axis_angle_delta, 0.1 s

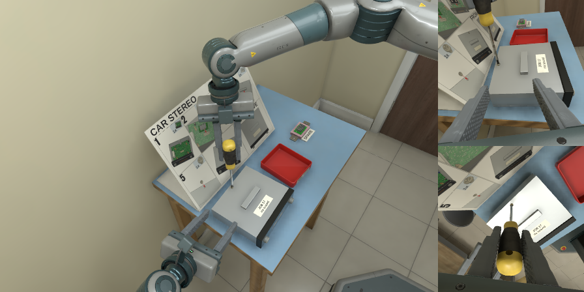R 688 35 204, -15 18 -97, -82 -57 2, 32. L 639 168 102, 10 -88 -47, -99 -11 0, 70. Base. Camera 406 423 815, 40 -50 -77, -82 -56 -7

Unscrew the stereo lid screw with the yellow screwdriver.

right position: 0.1 0.3 -0.1; rotation: 0.01 0.01 1.00 34.0; gripper: 2.3
left position: 0.0 0.0 0.0
base: 0.0 0.0 0.0
